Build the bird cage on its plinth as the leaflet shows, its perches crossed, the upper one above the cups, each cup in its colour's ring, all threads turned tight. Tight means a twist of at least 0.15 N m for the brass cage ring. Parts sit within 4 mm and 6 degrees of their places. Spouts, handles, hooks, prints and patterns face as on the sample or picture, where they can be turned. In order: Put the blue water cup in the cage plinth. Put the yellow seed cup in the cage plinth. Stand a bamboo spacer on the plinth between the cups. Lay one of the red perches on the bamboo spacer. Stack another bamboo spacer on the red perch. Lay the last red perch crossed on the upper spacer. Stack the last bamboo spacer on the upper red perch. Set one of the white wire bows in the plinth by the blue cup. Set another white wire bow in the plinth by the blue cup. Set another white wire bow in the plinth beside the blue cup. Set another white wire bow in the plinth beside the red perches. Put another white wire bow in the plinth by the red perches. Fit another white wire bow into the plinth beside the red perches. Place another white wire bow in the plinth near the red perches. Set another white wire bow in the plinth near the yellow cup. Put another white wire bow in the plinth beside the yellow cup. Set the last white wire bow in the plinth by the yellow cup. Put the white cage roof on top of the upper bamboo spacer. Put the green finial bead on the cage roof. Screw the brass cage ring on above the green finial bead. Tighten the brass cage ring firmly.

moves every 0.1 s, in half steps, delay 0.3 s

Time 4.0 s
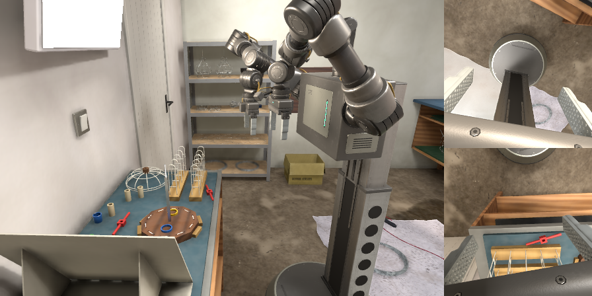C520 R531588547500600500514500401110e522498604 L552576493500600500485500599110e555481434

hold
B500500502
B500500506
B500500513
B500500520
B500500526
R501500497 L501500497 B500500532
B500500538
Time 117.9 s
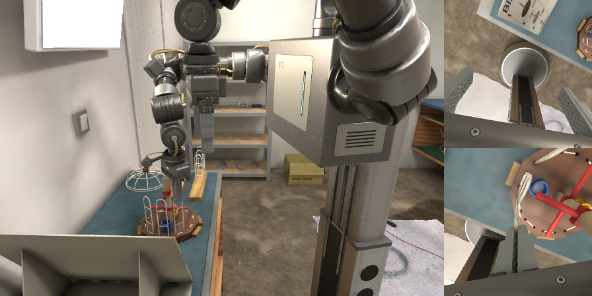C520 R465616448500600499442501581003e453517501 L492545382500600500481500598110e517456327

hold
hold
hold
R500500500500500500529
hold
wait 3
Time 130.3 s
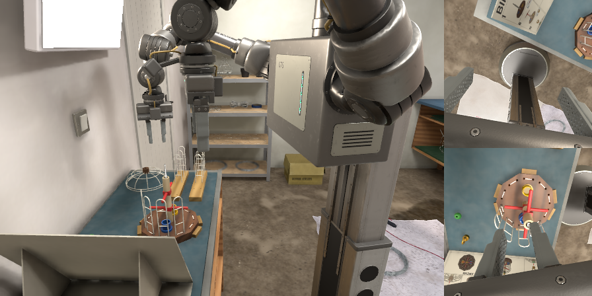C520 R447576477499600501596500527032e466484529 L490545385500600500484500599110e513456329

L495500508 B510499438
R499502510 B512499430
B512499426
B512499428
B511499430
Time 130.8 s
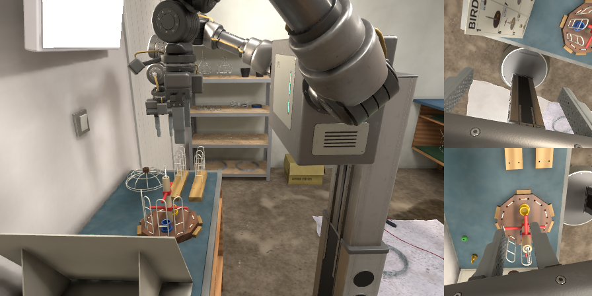C520 R452576500499600501600500509032e481484549 L477545402500600500503500600110e489456343

B510499438
B508500448
B506500463
R499500498 L501500497 B503500479
R499498494
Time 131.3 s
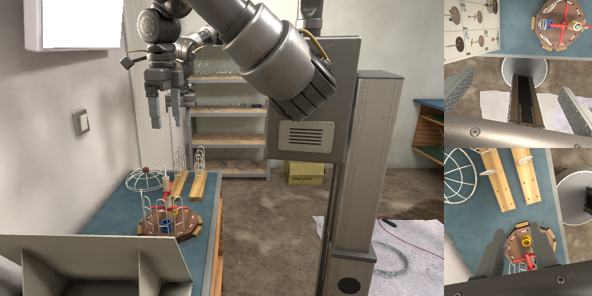C520 R464576528500600501599500485032e504484568 L466545427500600500526500596110e464456366

R499498491
hold
L501500497
hold
hold
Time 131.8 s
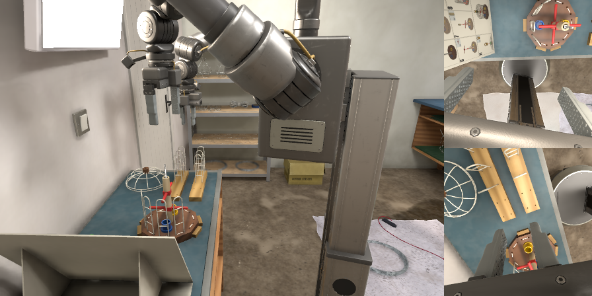C520 R467576531500600501598501482032e508484570 L465545430500600500530500595110e461456370

hold
hold
hold
R506500506500508500500 L488496484500492500500
R510502517500518500500 L473494470500482500500
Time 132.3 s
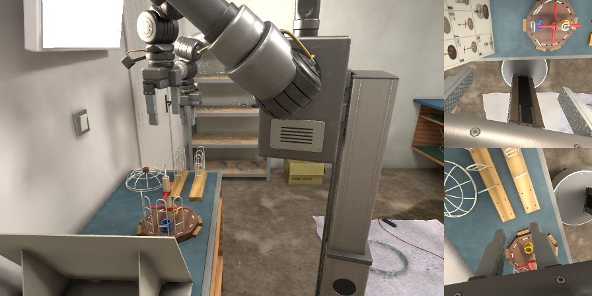C520 R466576532500600501598500482032e508484570 L465545430500600500530500595110e461456370

R516508527500528500500 L458494453500470500500
R517512529500534500500 L449494442500464500500
R516518527500538500500 L444496433500460500500
R513524525500538500500 L441498433500458500500
R512530523500540500500 L440502436500458500500e508516446
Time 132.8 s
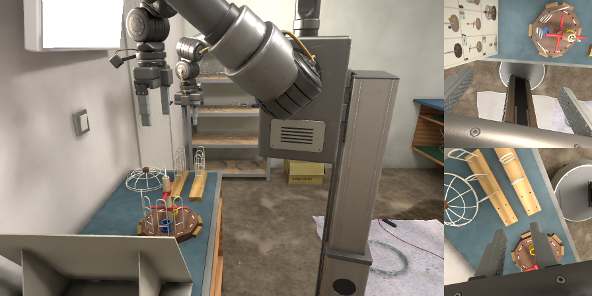C520 R469578536500600501594500466032e511486574 L458544422500600500513500599110e461458361

R511532522500540500500 L440504436498458501500e510512454
R509534518500538500500 L441506437498460501500e517502462
R508536514500538500500 L443504436498458501500e516502465
R506538510498538501500 L447502439499462503500e513506467
R505538509498540501500 L451502441499464503500e506514471
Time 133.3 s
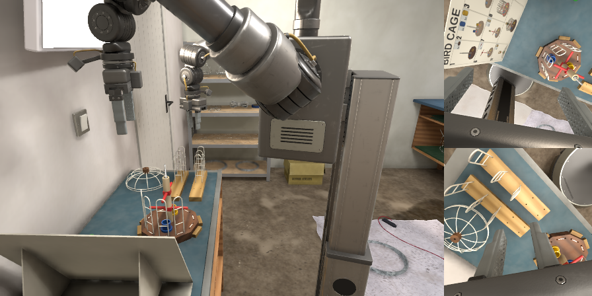C520 R472585542500600501578500437032e513492578 L443544406501600500478500598110e463462348

R504540507500540500500 L462502455500474500500e504512479
R503540505500540500500 L474502472500482500500
R502540503500538500500 L488500488
R504540502500538500500 L496500498
R503540501501538502500e493524500
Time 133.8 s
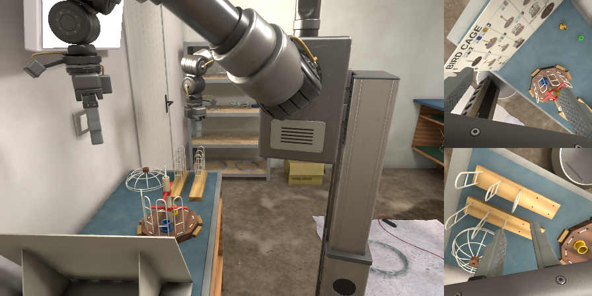C520 R473594543500600501552500415032e513499581 L432545393500600501453500588110e465464341

R503540498501538502500
R501538497500538500500
R501540497498538501500
R500542500498538501500
R503544501500534500500
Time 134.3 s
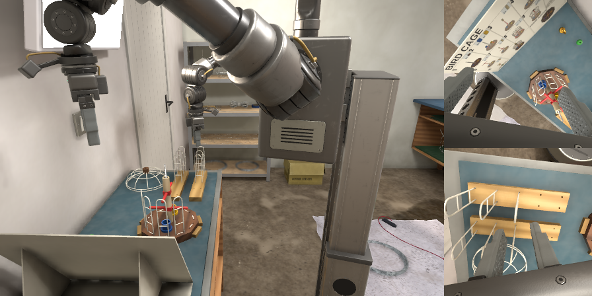C520 R474604544500600501522501402032e511506581 L432545393500600500452500588110e465464341

R501544502500526500500
R500542500500516500500
R499532498500508500500
R499520498
R500508500
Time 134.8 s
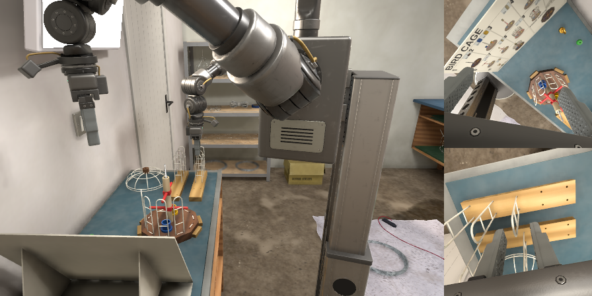C520 R473615544500600500497500400032e510515581 L432545393500600500452500588110e465464341

hold
hold
hold
hold
R500500500501500502468
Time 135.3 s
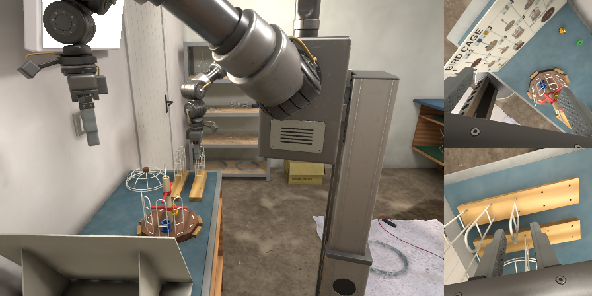C520 R473618544500600500495500400032e510517580 L432545393500600500452500588110e465464341

hold
R502500499500500500500
hold
R500500500
hold
hold
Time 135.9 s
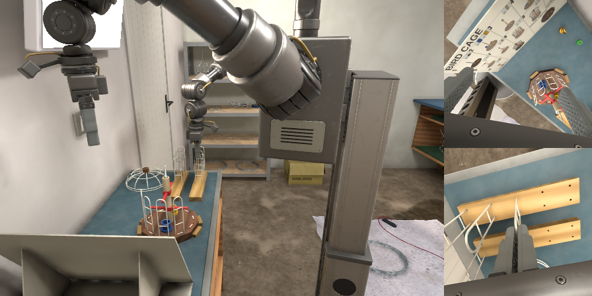C520 R474618543500600500495500400003e510517580 L432545393500600500452500588110e465464341

hold
R500480500500498500500e499478498
R500458496500496500500
R501432483500488500500
R505424466500480500500
R507422442500470500500
R510432424500464500500
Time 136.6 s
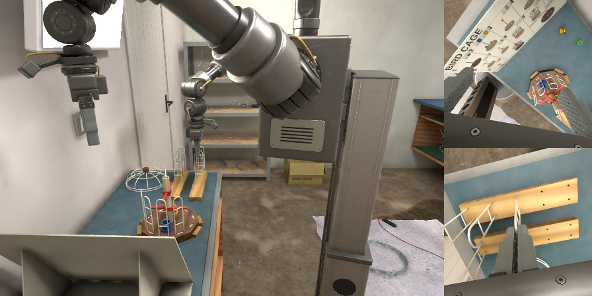C520 R473613543500600500497500400003e510511580 L432545393500600500452500588110e465464341

R513446406500462500500
R514458398500462500500e452462443
R514466396499462498500e445466428
R513470394499462498500
R511474391499462498500
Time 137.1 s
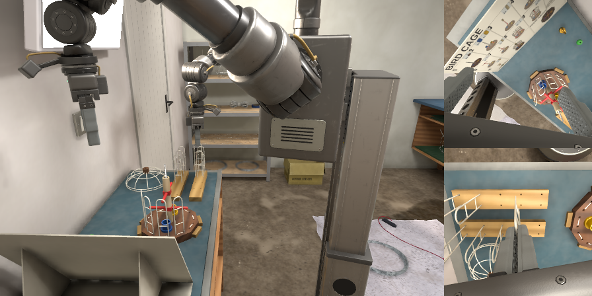C520 R476596526499600500524500403003e503501572 L432545393500600500452500588110e465464341

R509478390500460500500
R506484389500460500500
R500488388500460500500
R493496387500462500500e453492395
R490502390500462500500e460496394
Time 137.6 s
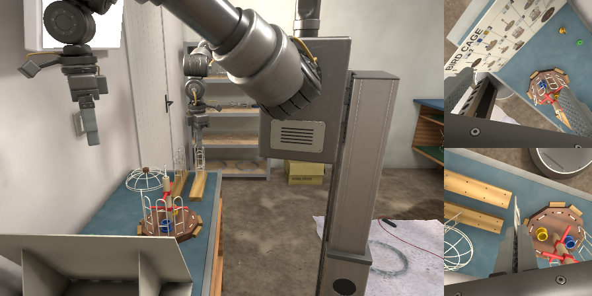C520 R479590500500600501555501416003e489495551 L432545393500600500452500588110e465464341

R486516394498462501500e465510395
R483530398498462501500e469524397
R480550412498462501500
R482564427500462500500
R484570449500466500500
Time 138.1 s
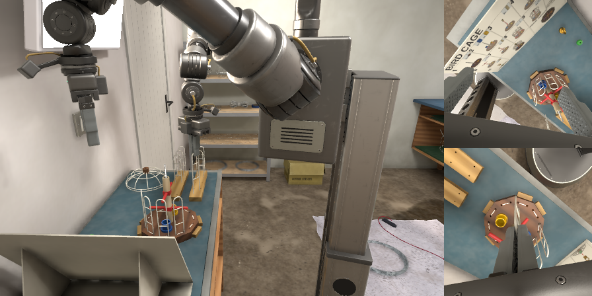C520 R477591473500600501579501438003e479496525 L432545393500600500452500588110e465464341

R489568469498474501500
R495550487498484501500
R500532496500490500500
hold
hold
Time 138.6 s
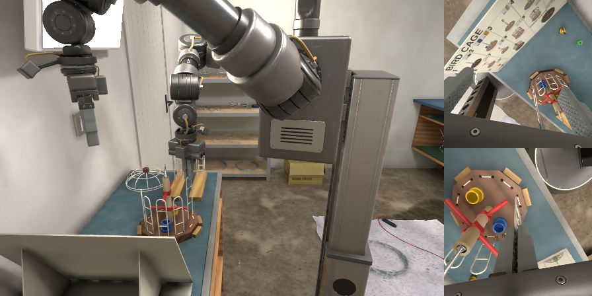C520 R473606459500600500593500462003e476508512 L432545393500600500452500588110e465464341

R500500500
hold
hold
R501508502497498499500
R500516500
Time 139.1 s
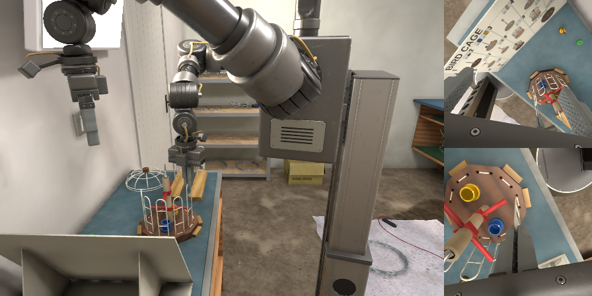C520 R473609458500600501594500465003e476510511 L432545393500600500452500588110e465464341

R500524500497496499500
R500526500
R503526501500496500500
R502520499500496500500
R500512500500496500500
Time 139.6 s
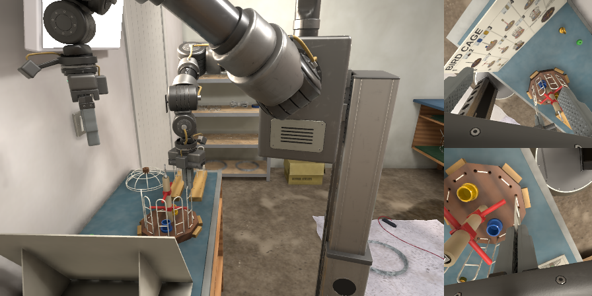C520 R473612458501600499594499467003e475513512 L432545393500600500452500588110e465464341

R500508500500496500500
hold
hold
hold
R500500500500500500500
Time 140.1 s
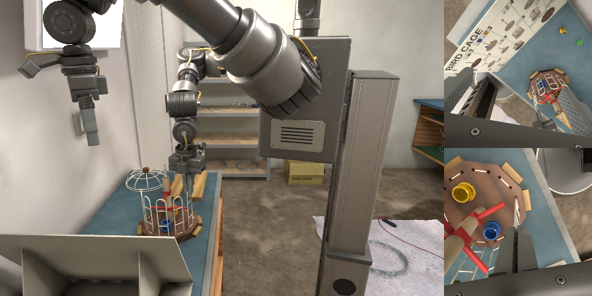C520 R473616458501600499595499469003e475515511 L432545393500600500452500588110e465464341

hold
hold
hold
R500500500500500500529
hold
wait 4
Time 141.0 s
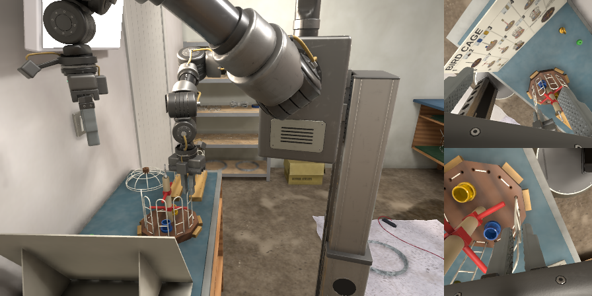C520 R473616458501600499595499469028e475515511 L432545393500600500452500588110e465464341

hold
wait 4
R502480503500502500500
R502460511500506500500
R499438529500516500500
R495430550500526500500
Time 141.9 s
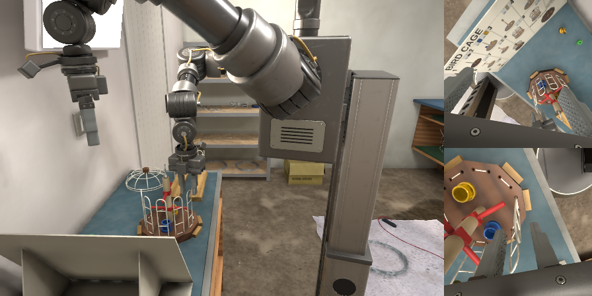C520 R473616458501600499595499469032e475515511 L432545393500600500452500588110e465464341

R491436575500536500500
R488450593500540500500e522460592
R486464604500542500500e528468597
R480472607500542500500e533472594
R476482608502540499500e535486593
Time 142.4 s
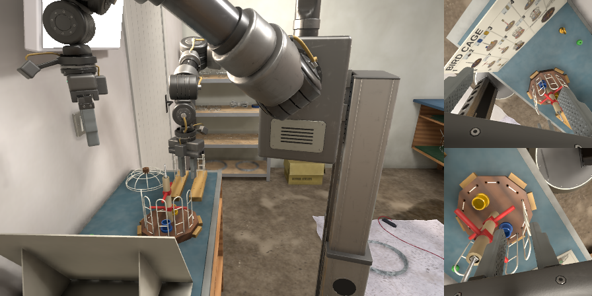C520 R472601469500600499587499451032e478504527 L432545393500600500452500588110e465464341

R473486610502542499500e538492591
R470492609500542500500e539498581
R467496608500542500500
R465502609500540500500
R464508608502540499500
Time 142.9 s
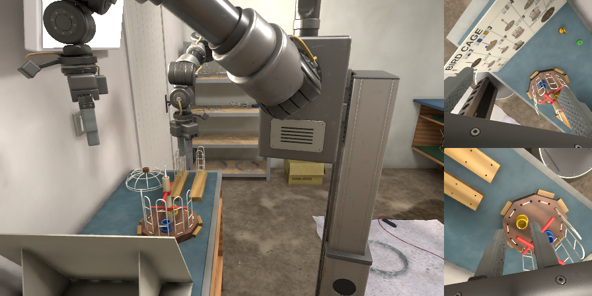C520 R466595496500600499564499423032e487500550 L432545393500600500452500588110e465464341

R465514605502542499500
R464520603501542502500
R465530600501542502500e524522537
R467542597501540502500e515530526
R473556584500540500500e508538516
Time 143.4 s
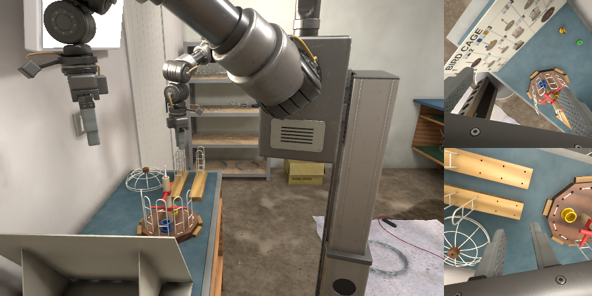C520 R457597522500600499534499406032e496503564 L432545393500600500452500588110e465464341

R478566572500536500500
R486570546501528502500
R492564526503518501500
R497546507
R500526500
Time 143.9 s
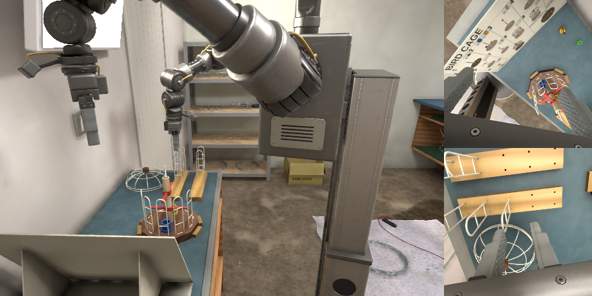C520 R450610543500600499502499400032e498513569 L432545393500600500452500588110e464463341

hold
R502502499
R500500500
hold
hold
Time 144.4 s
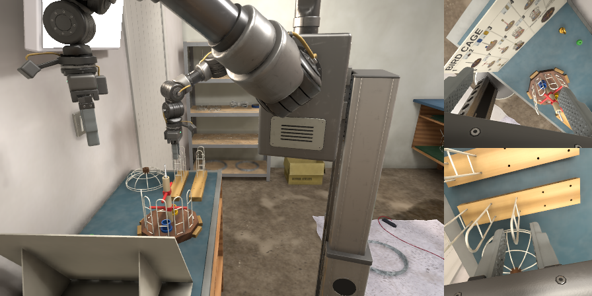C520 R450618545500600500496500400032e497518568 L432545393500600500452500588110e464463341

R500500500500502500468
hold
hold
hold
hold
hold
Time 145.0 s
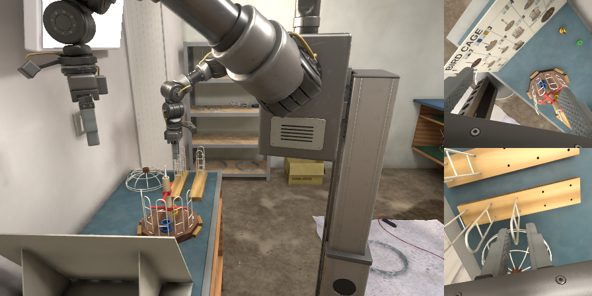C520 R449618545500600500495500400008e497518568 L432545393500600500452500588110e464463341

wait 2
R501478497500496500500
R500454496498494501500
R497430483498486501500
R495424468500476500500
R489428446502466499500
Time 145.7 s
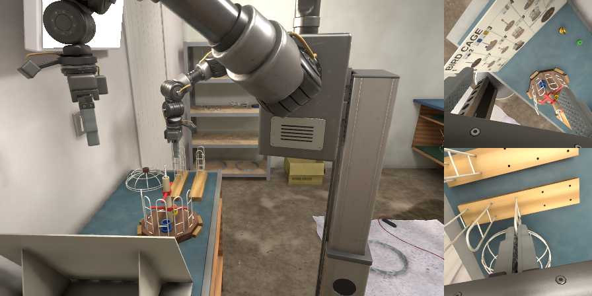C520 R449614544500600500497500400003e498515568 L432545393500600500452500588110e464463341

R486440429502460499500e473452458
R483454417500458500500e466460448
R480464409500458500500
R478474406500458500500
R478482406500460500500
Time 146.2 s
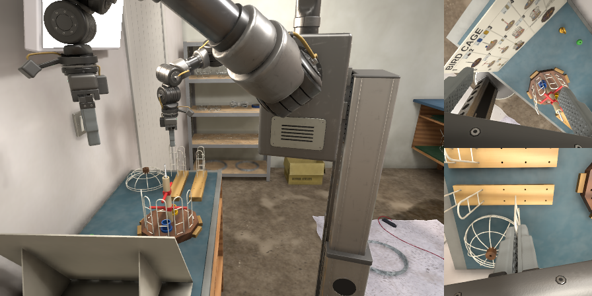C520 R447598531499600500525500403003e494504562 L432545393500600500452500588110e464464341

R478488406500458500500
R477494404500458500500
R476500402500458500500e465492414
R476504402498460501500
R476510405498458501500
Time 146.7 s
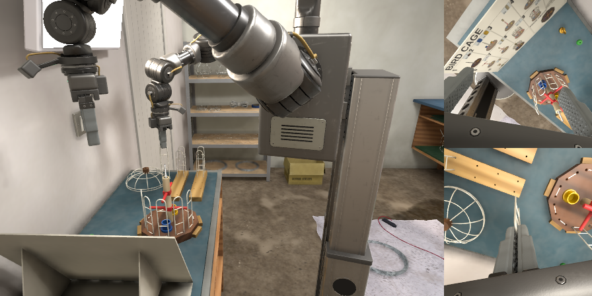C520 R442594508500600500557500418003e484501545 L432545393500600500452500588110e464463341

R477516407500458500500
R479528410500458500500
R482538415500460500500
R484550430500462500500
R488554449501468502500
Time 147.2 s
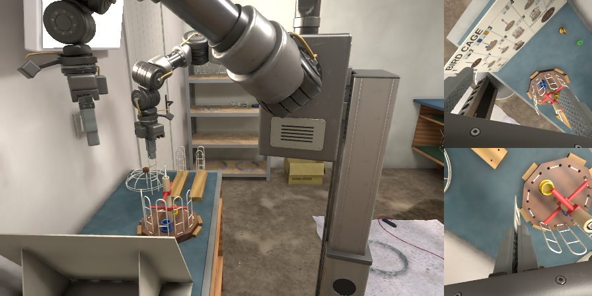C520 R436597485500600500582500443003e478503523 L432545393500600500452500588110e464464341

R492546472499478503500
R497530488498486501500
R500514500
hold
hold
